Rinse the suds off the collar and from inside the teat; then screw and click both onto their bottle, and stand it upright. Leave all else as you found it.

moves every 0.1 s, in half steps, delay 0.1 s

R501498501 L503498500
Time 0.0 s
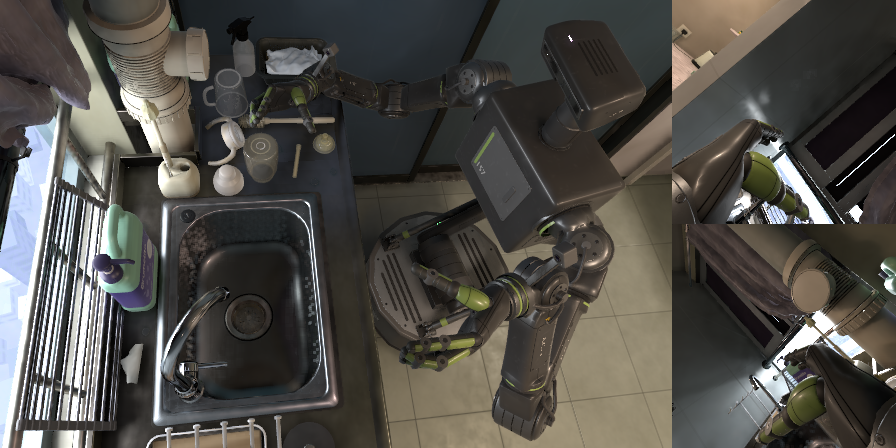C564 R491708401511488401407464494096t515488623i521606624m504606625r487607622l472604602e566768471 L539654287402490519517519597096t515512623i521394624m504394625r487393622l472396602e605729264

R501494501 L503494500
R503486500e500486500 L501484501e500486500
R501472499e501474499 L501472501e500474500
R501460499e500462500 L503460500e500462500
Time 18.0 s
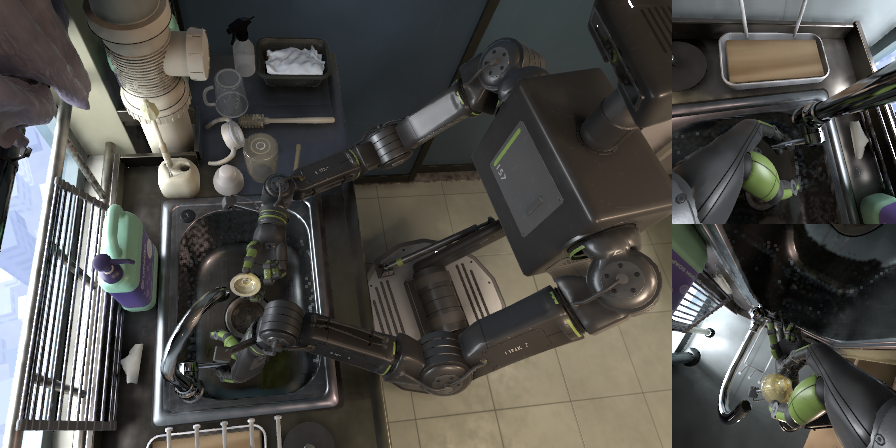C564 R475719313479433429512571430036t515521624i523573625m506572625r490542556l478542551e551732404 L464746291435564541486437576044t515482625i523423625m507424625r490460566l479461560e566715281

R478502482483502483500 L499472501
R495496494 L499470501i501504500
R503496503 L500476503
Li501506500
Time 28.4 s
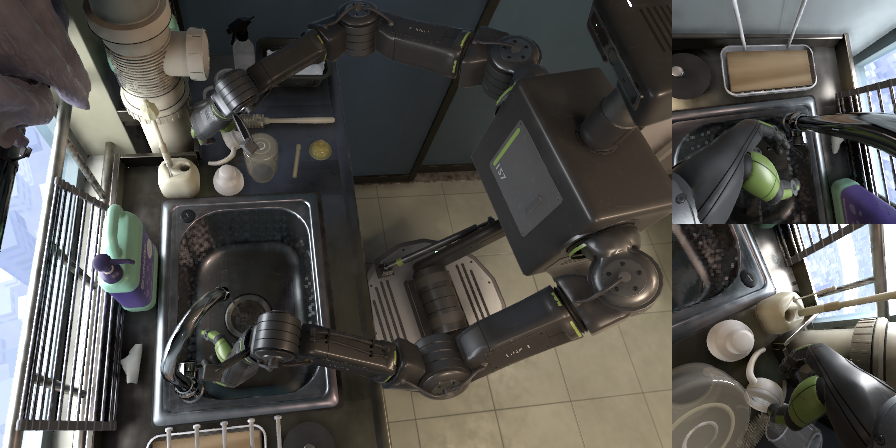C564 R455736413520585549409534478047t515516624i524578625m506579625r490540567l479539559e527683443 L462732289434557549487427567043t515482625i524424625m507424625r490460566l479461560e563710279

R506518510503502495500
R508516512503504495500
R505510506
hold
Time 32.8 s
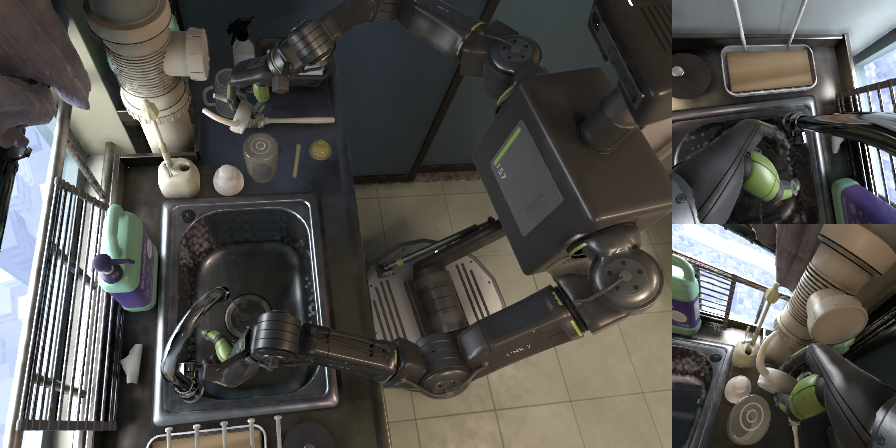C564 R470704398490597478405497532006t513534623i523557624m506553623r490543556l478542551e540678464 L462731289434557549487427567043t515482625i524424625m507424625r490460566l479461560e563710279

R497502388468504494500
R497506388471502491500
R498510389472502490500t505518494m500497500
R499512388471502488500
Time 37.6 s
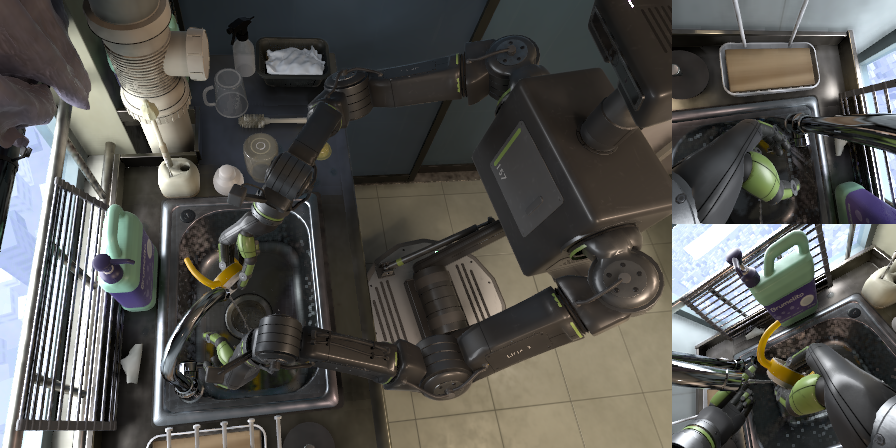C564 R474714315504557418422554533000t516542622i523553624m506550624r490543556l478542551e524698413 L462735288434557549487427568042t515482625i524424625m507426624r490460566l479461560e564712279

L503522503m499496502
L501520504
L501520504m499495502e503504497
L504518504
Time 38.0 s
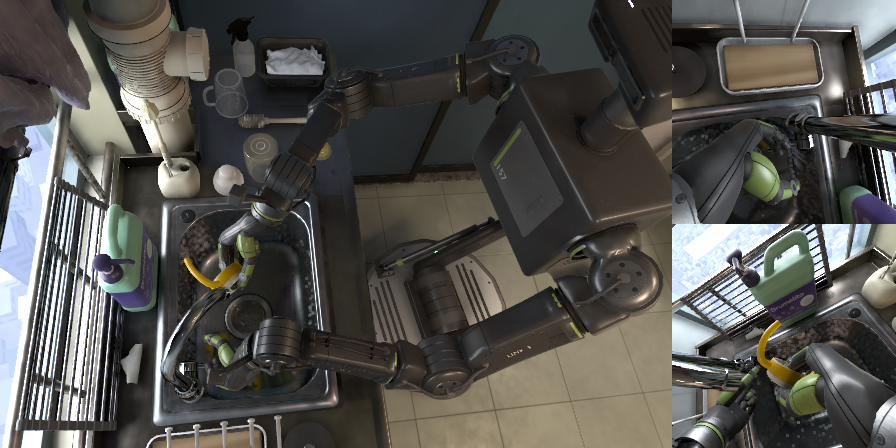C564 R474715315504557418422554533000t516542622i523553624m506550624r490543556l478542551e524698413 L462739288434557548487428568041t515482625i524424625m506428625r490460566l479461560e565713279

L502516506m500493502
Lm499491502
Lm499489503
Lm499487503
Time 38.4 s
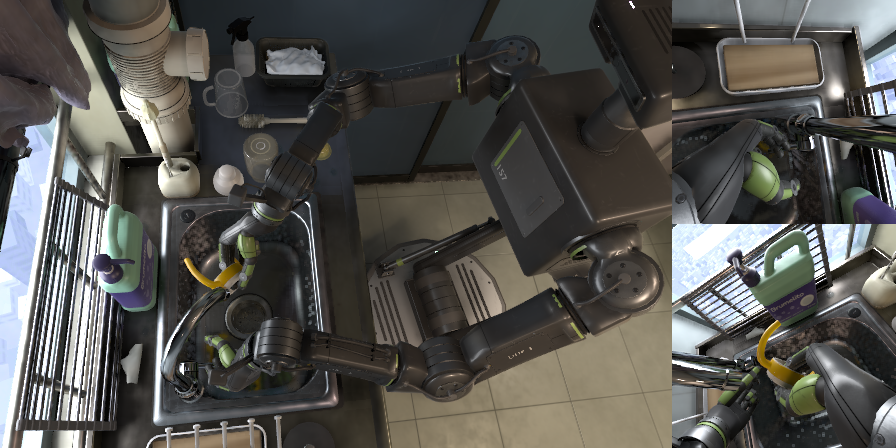C564 R474714315504557418422554533000t516542622i523553624m506550624r490543556l478542551e524698413 L462739287434557548487428568040t515482625i524424625m507430624r490460566l479461560e565713278

L505506503m499486503
L510492496m499485503
L515482490m498486502
L515476487m499488501
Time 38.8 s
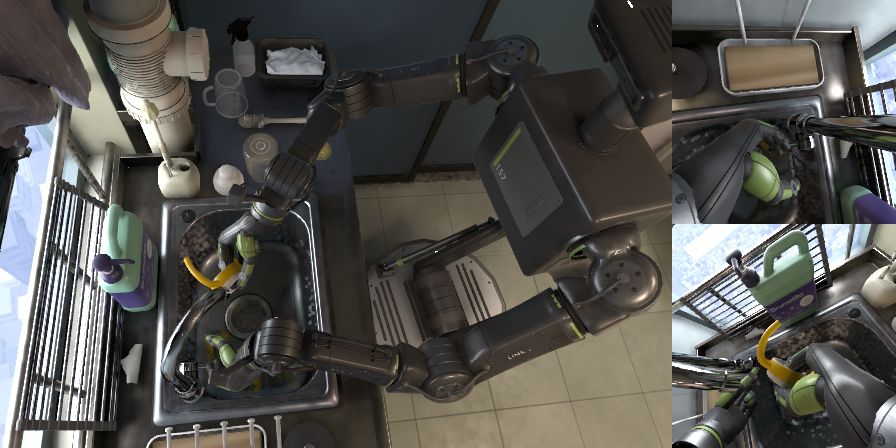C564 R474715315504557418422554533000t516542622i523553624m506550624r490543556l478542551e524698413 L463738287434557549487428568043t515482625i524424625m506423626r490460566l479461560e566713278

R505498503 L518476487t500510500i500490500m499482499
R507498507 L525478489501500501500t500522500i500478500m501483498
R508500512497498500500 L534482508503500503500t500521500m501489499
R508502512 L536478543507500507500
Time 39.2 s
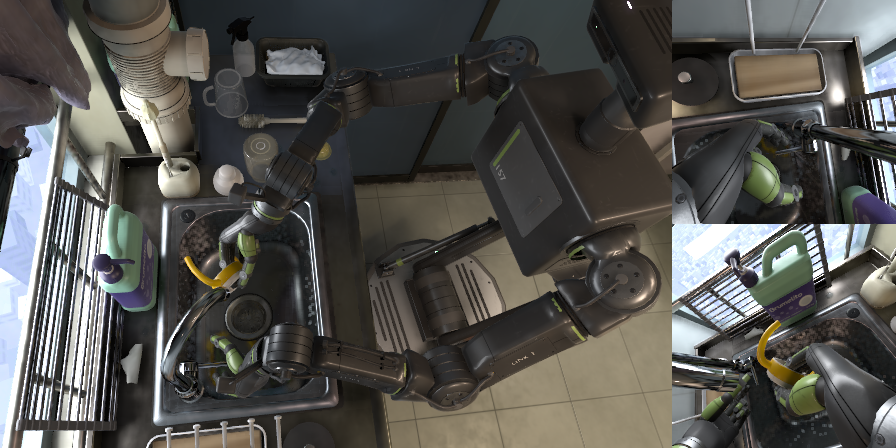C564 R474715316505556417422554532000t516542622i523553624m506550624r490543556l478542551e524698415 L468733285433556549488427567082t515500625i524405626m506401625r490460566l479461560e569715274

R506502513 L538474570515498511500i500496500m501501500e526526496
R506502516499498499500 L543468582530496513500e531530496
R508502515 L548466575547494514500m500501500e541544509
R508502512497498500500 L550466565561494515500e548554521
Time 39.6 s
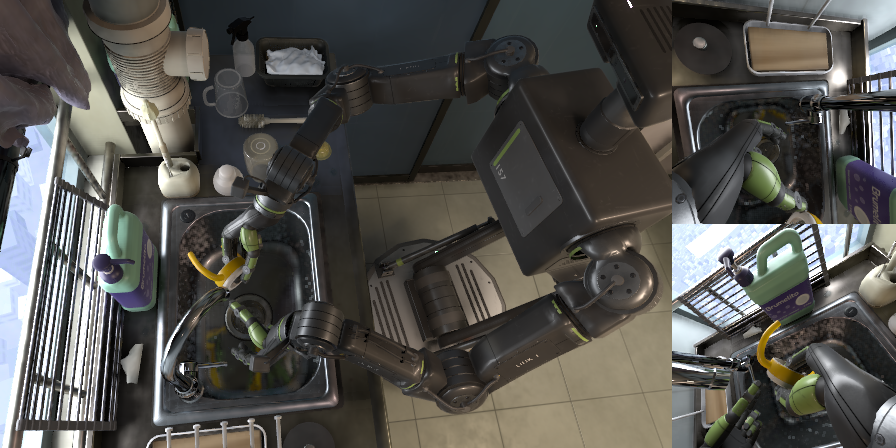C564 R475716319506555417422555531000t516542622i523553624m506550624r490543556l478542551e525699417 L475728299428542555492416554089t515505625i524401626m507401625r490460566l479461560e574720274

R506500510 L547468552564496515500
R505502512 L538474546559498512500
R505502512500498500500 L523480541543500510500
R505502512 L504488534524502506500
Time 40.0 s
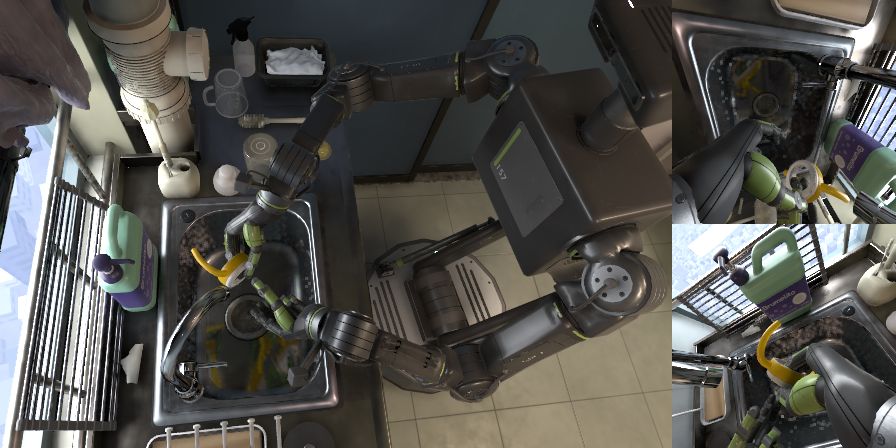C564 R476717321507554416422555529000t516542622i523553624m506550624r490543556l478542551e526700421 L484720312424506564501401511088t515505625i524401626m506402625r490460566l479461560e585733282

R504500510497498500500 L494494524510502502500
hold
R503498500500500500500 L500498503
hold
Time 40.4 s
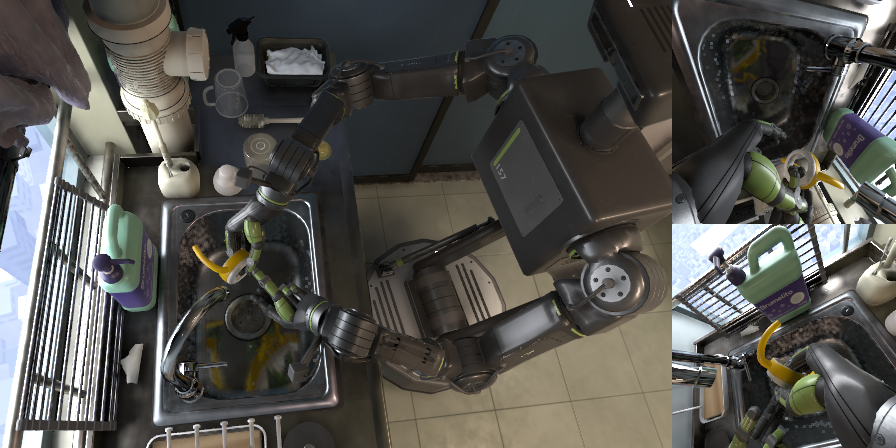C564 R476717323508553416422556528000t516542622i523553624m506550624r490543556l478542551e526701423 L483720315424503565502400507088t515505625i524401626m506402625r490460566l479461560e585733284

hold
hold
hold
hold
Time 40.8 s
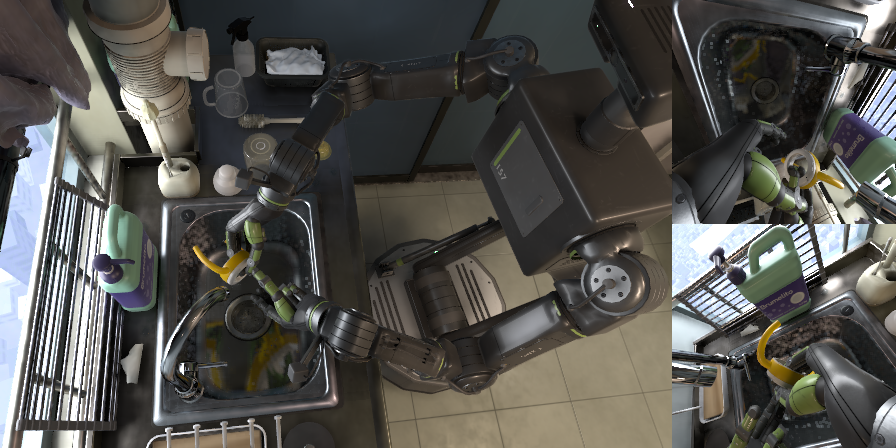C564 R477717322508554416422556528000t516542622i523553624m506550624r490543556l478542551e526701422 L483720315424503565502400507088t515505625i524401626m506402625r490460566l479461560e585733284

hold
L492504512504498507500
L483510523508498512500
L480510526506498510500
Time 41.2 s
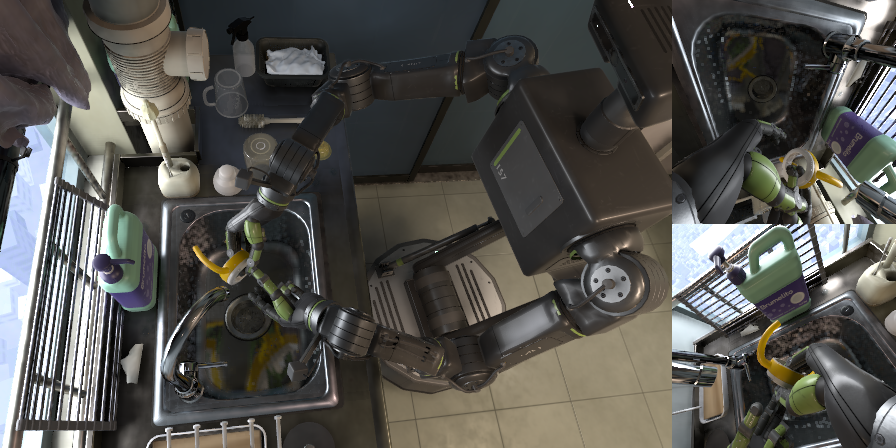C564 R477717322508554416422556528000t516542622i523553624m506550624r490543556l478542551e526701422 L481720317424499565505400505088t515505625i524401626m506402625r490460566l479461560e585734285

L479504521505498509500
L480500520
L483500517
L483496517
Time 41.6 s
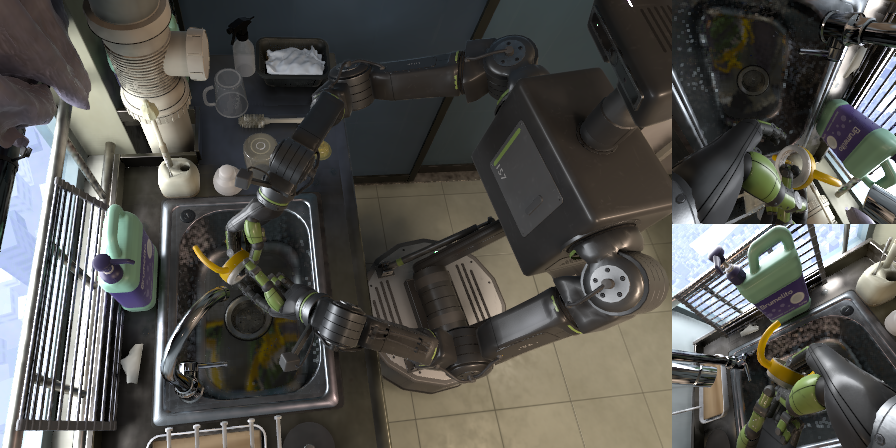C564 R476717322508554416422556528000t516542622i523553624m506550624r490543556l478542551e526701422 L477721321423493564510401502088t515505625i524401626m506402625r490460566l479461560e585735289

L485496516
L490496509
hold
hold
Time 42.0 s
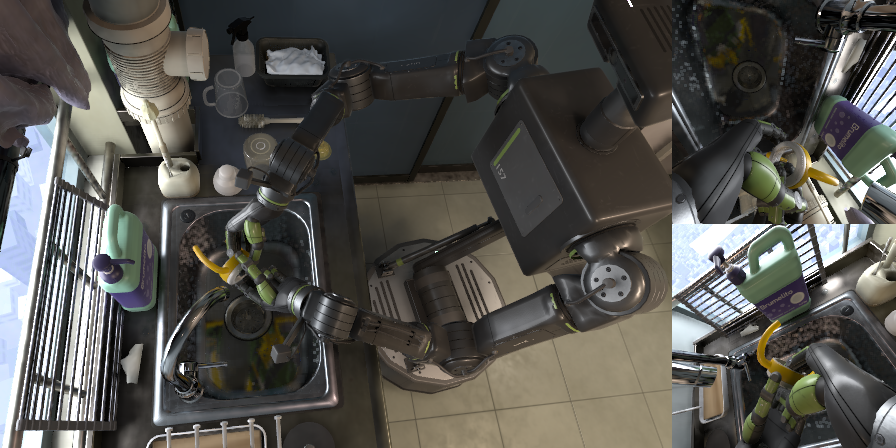C564 R476717322508554416422556528000t516542622i523553624m506550624r490543556l478542551e526701422 L473721324423493564510401502088t515505625i524401626m506402625r490460566l479461560e582733291

Lt500496500i500504500m500505500
hold
Li500504500m500505500
L503498500t500497500i500504500m500505500
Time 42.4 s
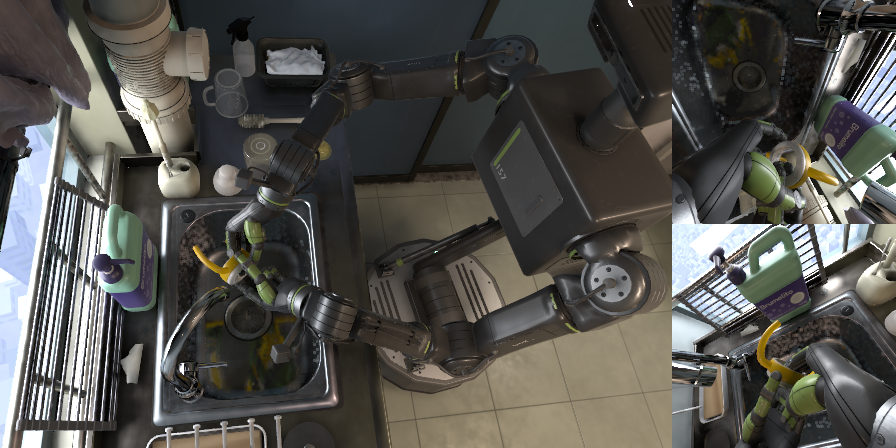C564 R477717322508554416422556528000t516542622i523553624m506550624r490543556l478542551e526701422 L473721324423493564510401502081t515501625i524405626m506406625r490460566l479461560e581733292

Lt500497500m500505500
Lt500497500i500504500m500505500
Lt500497500i500504500m500505500
Lt500497500m500505500
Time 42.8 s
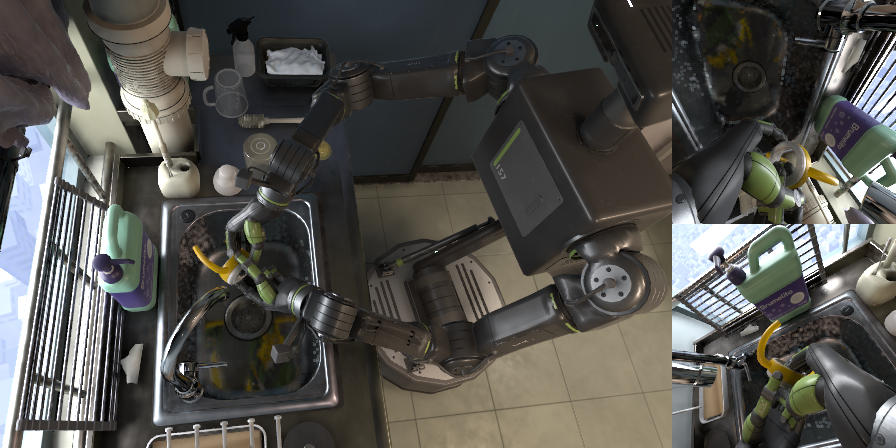C564 R476717322508554416422556528000t516542622i523553624m506550624r490543556l478542551e526701422 L474721324423493564510401502071t515498625i524410626m506412625r490460566l479461560e582733292

Lt500497500i500504500m500505500
Lt500497500i500504500m501500500
Lt500497500m500499500
R503498500 Lt500497500i500504500
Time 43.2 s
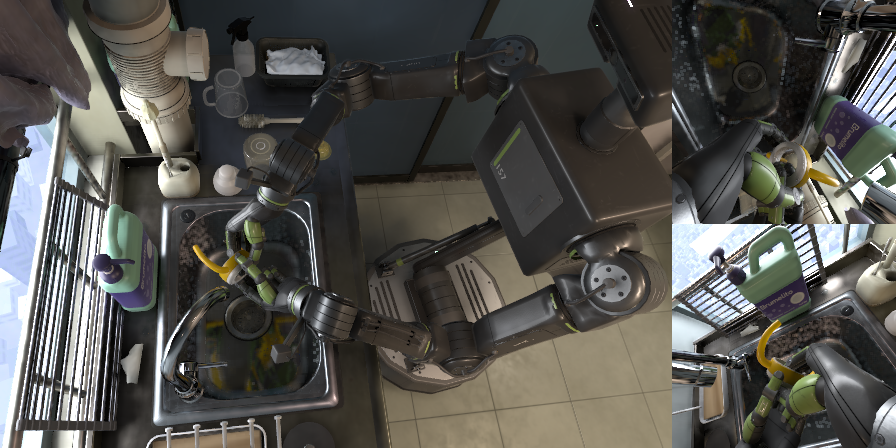C564 R476717322508554416422556528000t516542622i523553624m506550624r490543556l478542551e526701422 L474721324423494564510401502065t515495625i524414626m507414625r490460566l479461560e582733292

Lt500497500i500499500
Lt500497500
Lt500497500
Lt500497500
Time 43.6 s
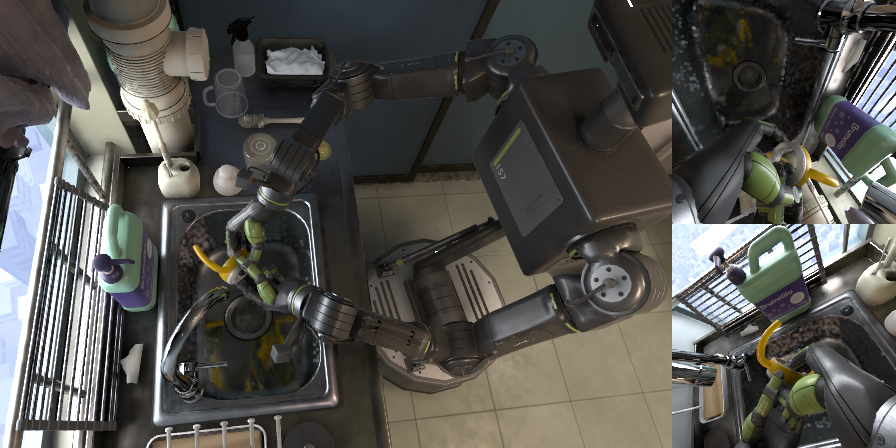C564 R477717322508554416422556528000t516542622i523553624m506550624r490543556l478542551e526701422 L474721324423493564510401502063t515492625i524413626m506414625r490460566l479461560e582733292

Lt500496500i500502500m500503500l500500499
Lt501482498i499509499m500510498r500500498l500500498
Lt502469495i499516499m500516497r500500497l501500497
Lt503465492i499518498m500517496r500500497
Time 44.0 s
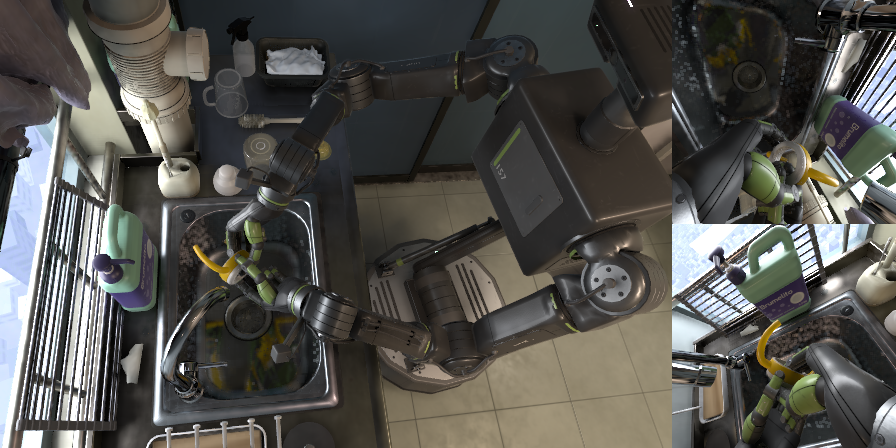C564 R477717322508554416422556528000t516542622i523553624m506550624r490543556l478542551e526701422 L474721324423493564510401502059t515489625i524415625m506415625r490460565l479461559e581733292

Lt503463491i498520498m500519496r500500497l501500497
Lm500519496r500500497
Lr500500497l500500498
Lr500500497l500500498
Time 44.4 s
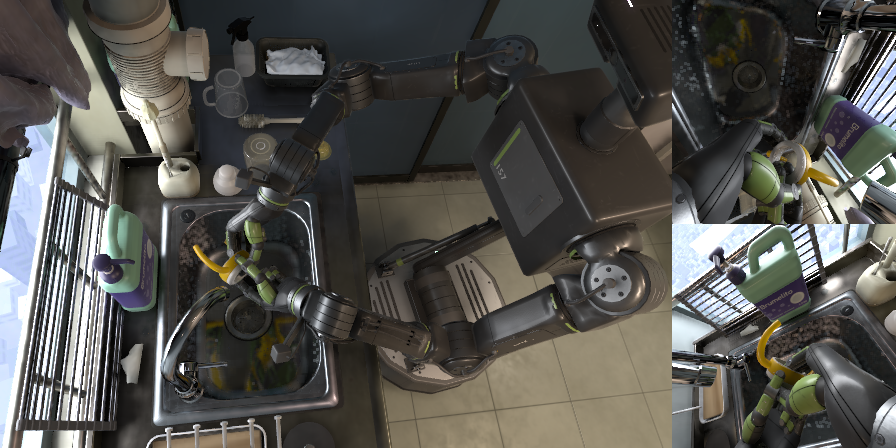C564 R477717322508554416422556528000t516542622i523553624m506550624r490543556l478542551e526701422 L474721324423493564510401502058t515488625i524415625m506416625r490460561l479460555e581733292

hold
Rt500502500i500499500 Lr500499497l500499498
Rt500501500m500499500
Rt500499500i500501500m500501500
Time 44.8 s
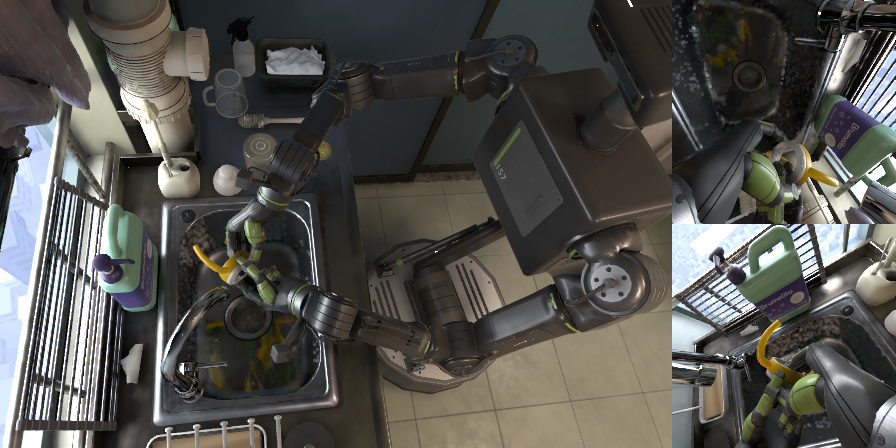C564 R477717322508554416422556528000t516542622i523553624m506550624r490543556l478542551e526701422 L474721324423493564510401502058t515488625i524415625m506416625r490460558l479460553e581733292

Rt500497500i500503500m500503500 Lr499499499l500499498
Rt500495500i500505500m500506500
Rt499489502i500510501m500513501r500500503l501498503
Rt499488502r500499504l500499503 Lr500499499
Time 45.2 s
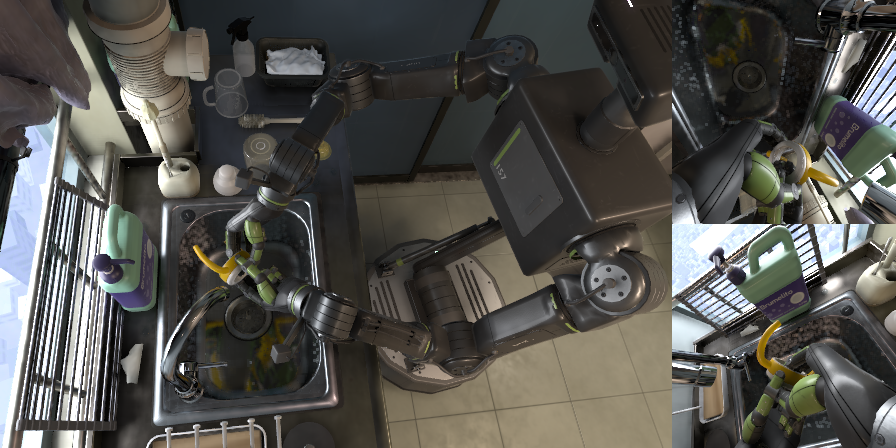C564 R477717322508554416422556528002t516539622i523557624m507555624r490543556l478542551e526701422 L474721324423494564510401502058t515488625i524415625m506416625r490459557l478459551e582733292

Rt499490501i500506500m500509501r500498507l500499504
Ri500503500r500499504l500499502
Rt500497500r500501504l501498504
Rt500493500i500506500m500506500r500500502
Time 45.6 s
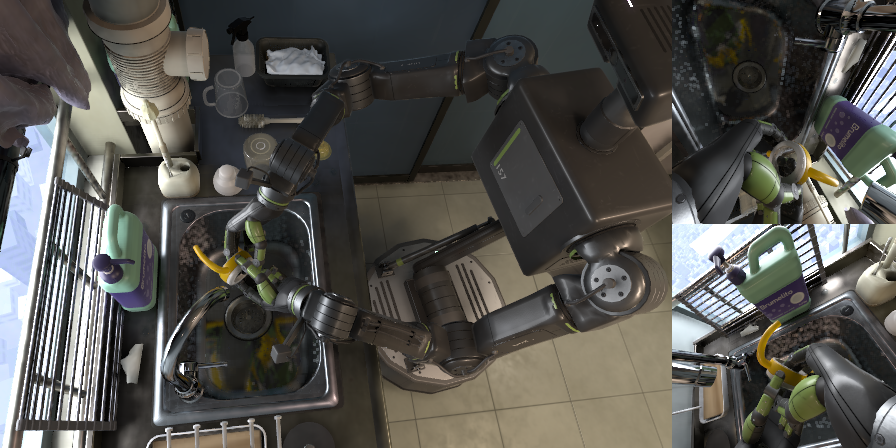C564 R476717323508554416422556528022t515528624i523565625m507565625r490541562l478540555e526701422 L474721324423494564510401502058t515488625i524415625m506416625r490458556l478459551e582733292

R503498500t500481500i500518500m500517500r500500502l501499503
R504498502t500470500i500529500m500528500l500500502
R504500502t501464498i500533499m500535500r500499501
Rt502469496i500523499r500499501
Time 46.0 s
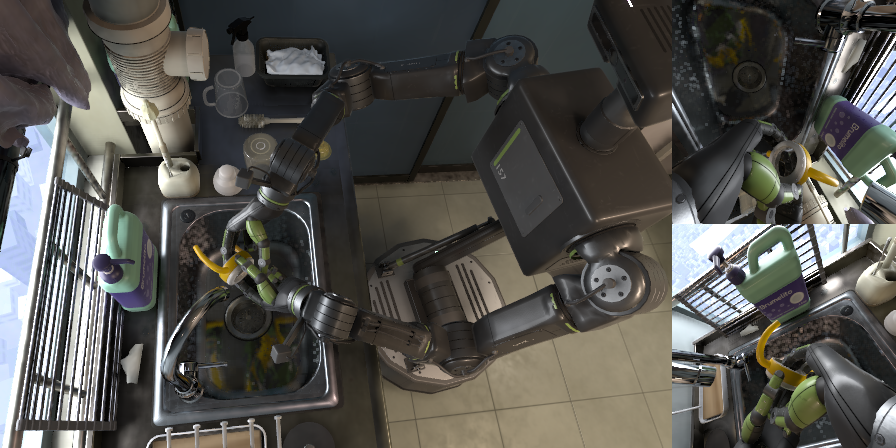C564 R477717323508554416422556529065t514507624i524588626m507587626r490541565l479539559e526701423 L474721324423493564510401502058t515488625i524415625m506416625r490458556l478459551e582733292

R504500499t503474493
R504502502t501494499i500504500m499512499r500500501
R503504503t499504502m499512499
R502504506m498512499 L503494500
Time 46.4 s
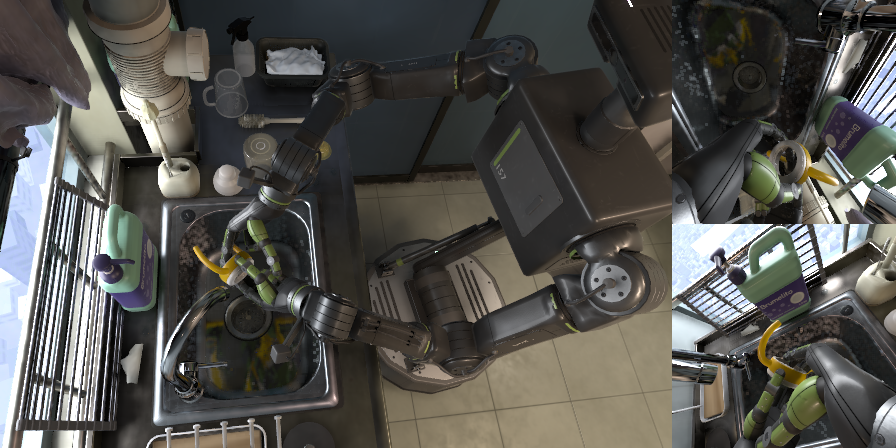C564 R477717323507553416422555528096t516480620i524606624m507601626r490540566l479539559e526701423 L474722324423494564510400502058t515487624i524414625m506415625r490458556l478459551e582733292

R499496523t500506502m498512498
R495486542t500503501m498513498
R491478556
R492470558m500497500
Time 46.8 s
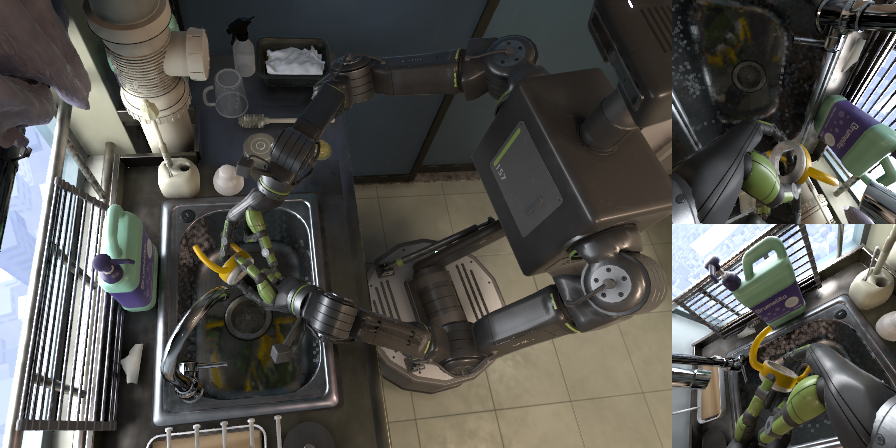C564 R476714330507554416422556529096t515488623i524605625m505614624r490541566l479539559e527700429 L474721324423493564510401502058t515487624i524414625m506415625r490458556l478459551e581733292

R492466558m501493501
R495468558504502502500
R508478566512510505500
R517488576522522507500
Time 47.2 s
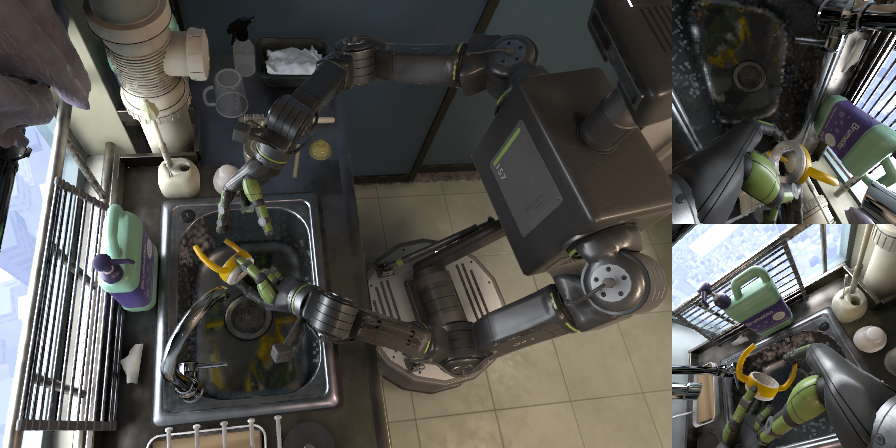C564 R474709341506555417422554531096t515488623i524605625m506607625r490541566l479539559e528697436 L474721324423493564510401502058t515487624i524414625m506415625r490458556l478459551e582733292

R523498589531532510500m500499500
R525502598535538512500
R525502603535542515500
R524502605533542519500
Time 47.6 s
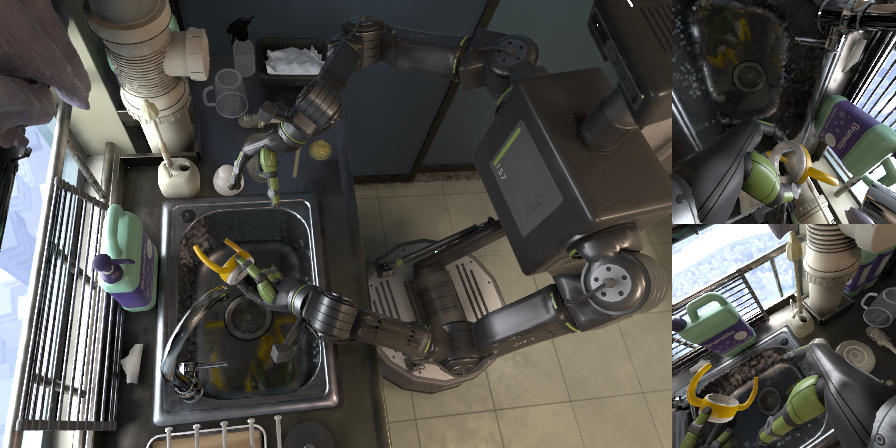C564 R478709362481571432429538560096t515488623i524605625m506606625r490541566l479539559e531692446 L474721324423493564510401502058t515487624i524414625m506415625r490458556l478459551e582733292

R522504603529538520500
R524506602527536519500
R527508599525534516500e526480544
R526512592522530513500e523464541
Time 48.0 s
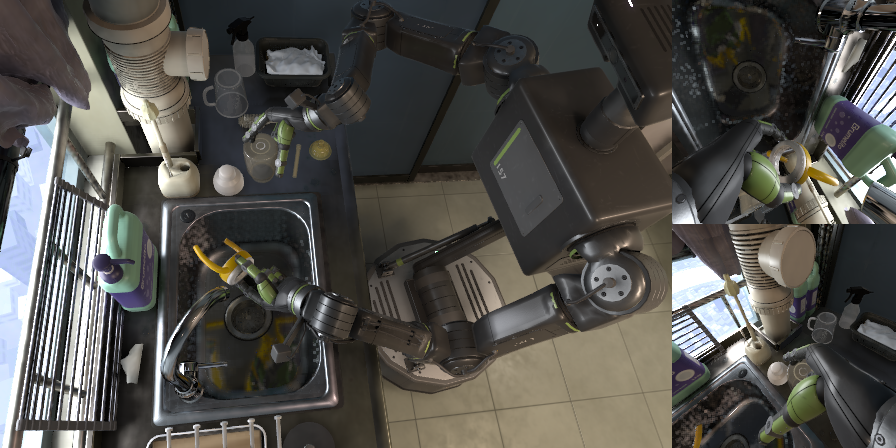C564 R481711388452578459448513585096t515488623i524605625m506606625r490541566l479539559e537688458 L474721324423494564510401502058t515487624i524414625m506415625r490458556l478459551e582733292

R521514578519526510500e519468534 Lt502465491i498521497m500520495r500499499
R515516559514520506500e514476522
R504520531508510503500e508490512
R498522513504504502500
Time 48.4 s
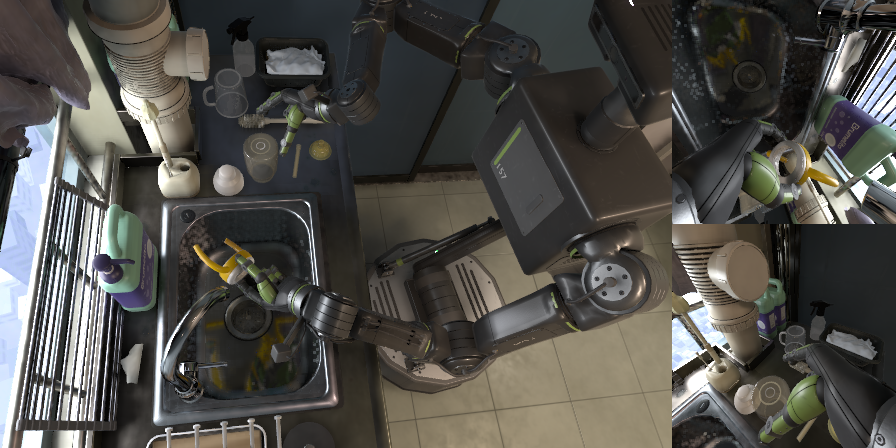C564 R484714402443578474460501592096t515488623i524605625m506606625r490541566l479539559e541683463 L474721324423493564510401502058t514488624i524415625m506416625r490457556l478459551e582733292

R499514501503502500500
hold
hold
hold
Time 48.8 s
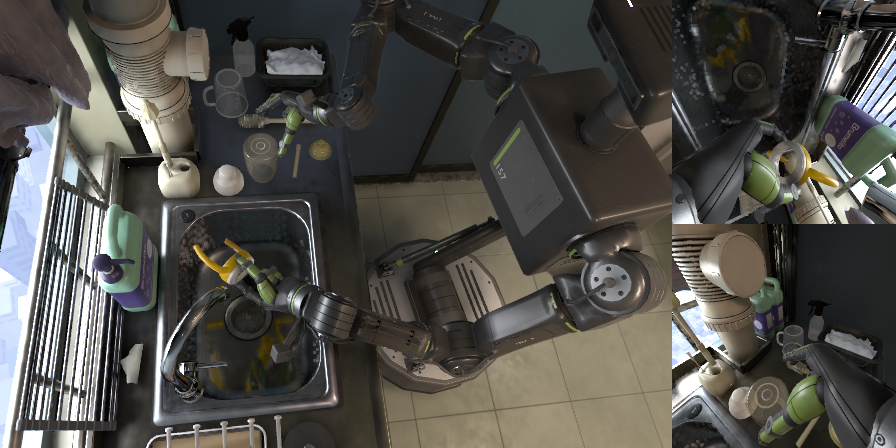C564 R483717403443578476461500592096t515488623i524605625m506606625r490541566l479539559e541684463 L473721324423494564510401502058t514488624i524415625m506416625r490457556l478459551e581733291

hold
hold
R502498496
hold
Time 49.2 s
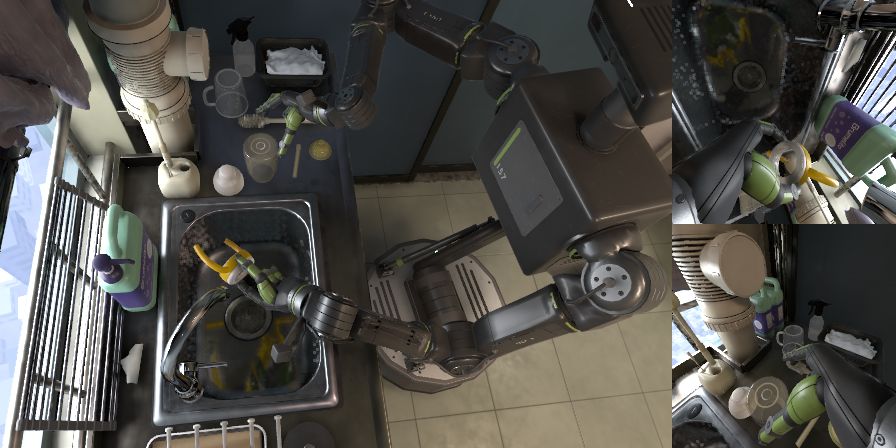C564 R483717402443578476461500592096t515488623i524605625m506606625r490541566l479539559e541684463 L474721324423494564510401502058t514488624i524415625m506416625r490457556l478459551e581733291

hold
R501496499
hold
R500498497
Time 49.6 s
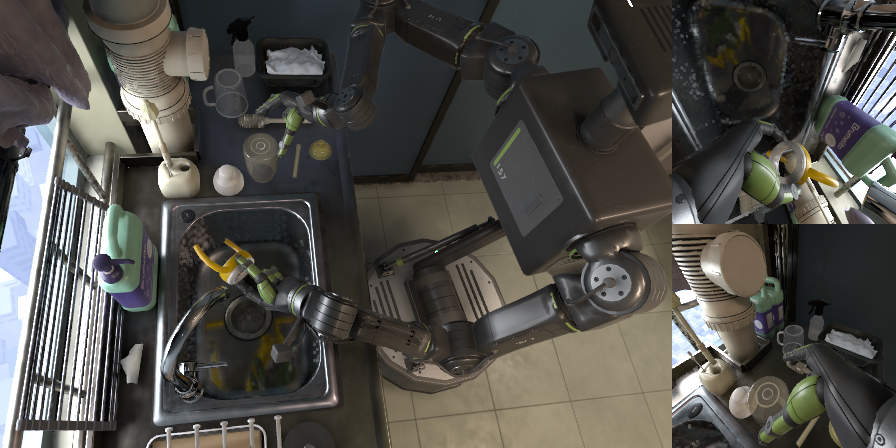C564 R483717402443578476461500592096t515488623i524605625m506606625r490541566l479539559e541684463 L474721324423494564510401502058t514488624i524415625m506416625r490457556l478459551e581733291

R495512494
R488526492
R485532492
R485530492
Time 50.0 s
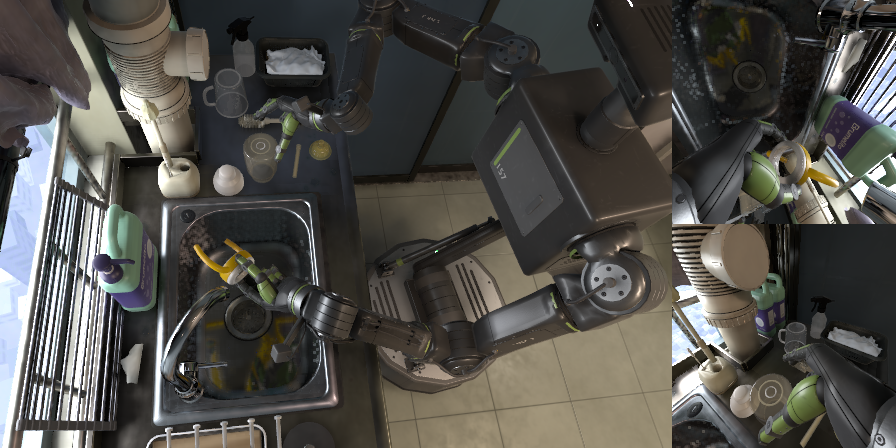C564 R481721401443578476461500592096t515488623i524605625m506606625r490541566l479539559e540685462 L474721324423494564510401502058t514488624i524415625m506416625r490457556l478459551e581733292

R489528491
R491526492
R489526494
R490524495
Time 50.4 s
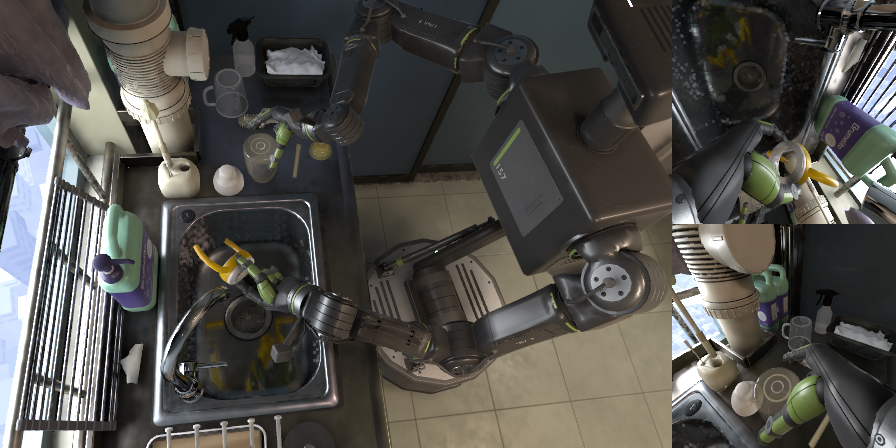C564 R477727400443578476461500592096t515488623i524605625m506606625r490541566l479539559e539688460 L474721324423494564510401502058t514488624i524415625m506416625r490457556l478459551e581733292

R496514496
R500502497
hold
Rt500507502i500495501m500495500
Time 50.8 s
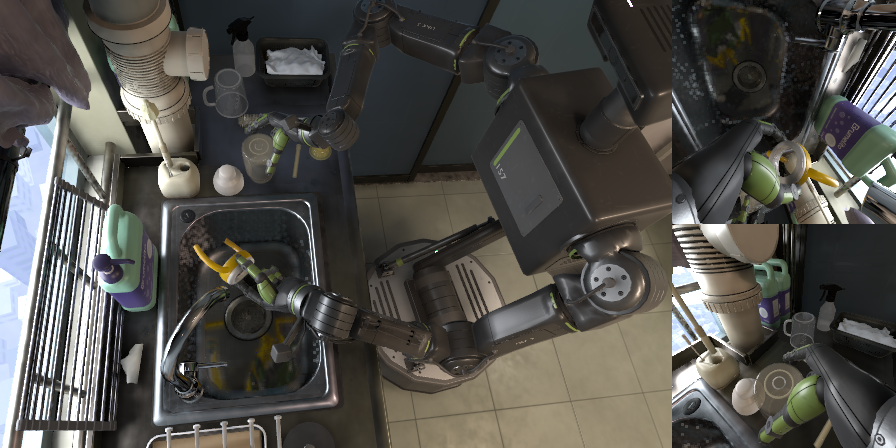C564 R476730399443578476461500592096t515488623i524605625m506606625r490541566l479539559e539690459 L474721324423494564510401502058t514488624i524415625m506416625r490457556l478459551e581733292

hold
Rt500507501i500496500m500495500
Ri500501499m500495500
Rt500498500i501507498m500495500
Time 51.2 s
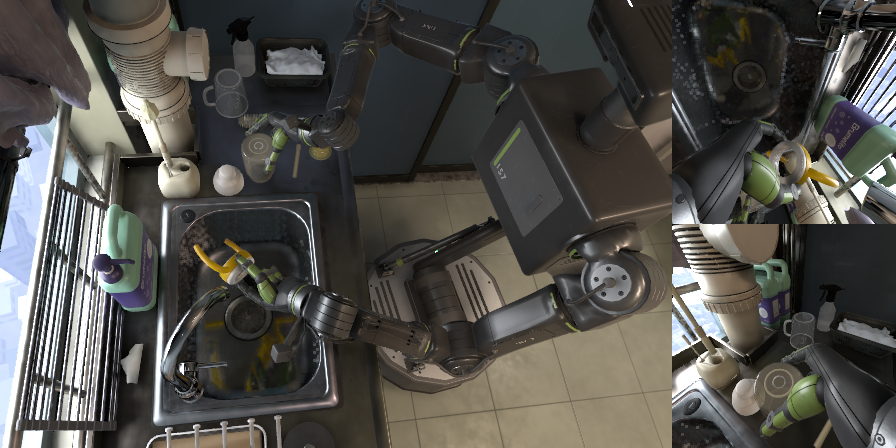C564 R476730399443578476461500592090t515493624i523596627m506601625r490541566l479539559e539690459 L474721324423494564510401502058t514488624i524415625m506416625r490457556l478459551e581733292

Rm500495500
Rm500495500
Ri500504499m500495500 Lt504464491m500519496
Rm500495500
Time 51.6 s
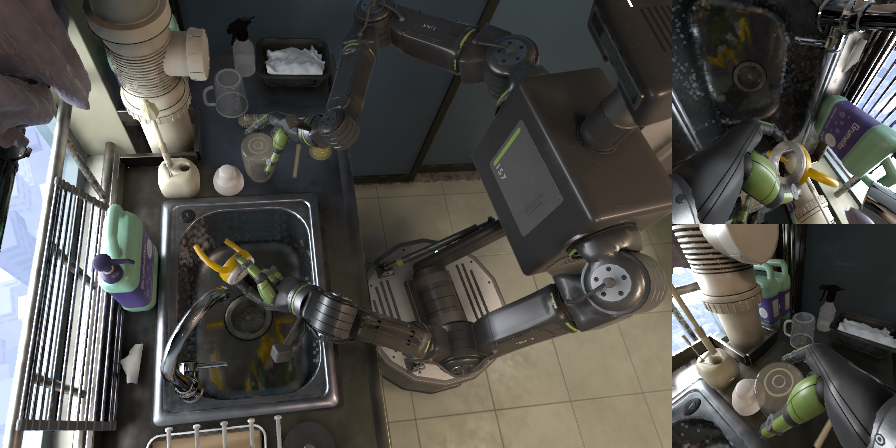C564 R476730399443578476461500592090t515492624i524601626m506595625r490541566l479539559e539690459 L474721324423494564510401502058t514488624i524415625m506416625r490457556l478459551e581733292

Rm500495500
Rm500495500
Rm500495500
Rm500495500
